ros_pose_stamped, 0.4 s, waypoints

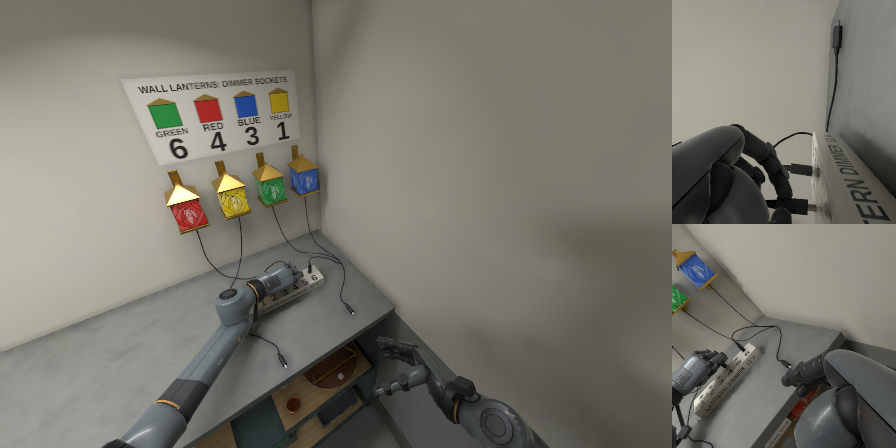R 391 -89 112, 11 93 -34, 94 -21 -26, 96, tips 17 -13 122, 29 106 123, 6 107 125, -18 107 121. L 692 168 64, 85 -7 -51, -18 89 -41, 1, tips 15 -32 108, 25 -54 109, 6 -45 64, -13 -42 57. Base. Camera 137 3 678, 80 3 -59, 3 -100 0
right_pose: {position: {x: 0.3907, y: -0.0887, z: 0.1116}, orientation: {x: -0.682, y: -0.453, z: -0.373, w: 0.437}}
right_gripper: {position: 0.0960}
right_thumb: {thumb_x: 0.0169, thumb_y: -0.0127, thumb_z: 0.1219}
right_index: {index_x: 0.0291, index_y: 0.1060, index_z: 0.1235}
right_middle: {middle_x: 0.0056, middle_y: 0.1070, middle_z: 0.1246}
right_ring: {ring_x: -0.0180, ring_y: 0.1068, ring_z: 0.1211}
left_pose: {position: {x: 0.6918, y: 0.1681, z: 0.0636}, orientation: {x: -0.181, y: 0.851, z: -0.140, w: 0.472}}
left_gripper: {position: 0.0008}
left_thumb: {thumb_x: 0.0148, thumb_y: -0.0322, thumb_z: 0.1078}
left_index: {index_x: 0.0245, index_y: -0.0539, index_z: 0.1093}
left_middle: {middle_x: 0.0056, middle_y: -0.0451, middle_z: 0.0639}
left_ring: {ring_x: -0.0135, ring_y: -0.0423, ring_z: 0.0570}
base: {forward: 0.0000, left: 0.0000, turn_left: 0.000}

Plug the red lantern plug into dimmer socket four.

right_pose: {position: {x: 0.3912, y: -0.0887, z: 0.1113}, orientation: {x: -0.682, y: -0.452, z: -0.373, w: 0.437}}
left_pose: {position: {x: 0.6904, y: 0.1680, z: 0.0528}, orientation: {x: -0.209, y: 0.854, z: -0.188, w: 0.439}}
left_gripper: {position: 0.0000}
left_thumb: {thumb_x: 0.0193, thumb_y: -0.0480, thumb_z: 0.1001}
left_index: {index_x: 0.0235, index_y: -0.0393, index_z: 0.0996}
left_middle: {middle_x: 0.0056, middle_y: -0.0445, middle_z: 0.0642}
left_ring: {ring_x: -0.0135, ring_y: -0.0428, ring_z: 0.0565}
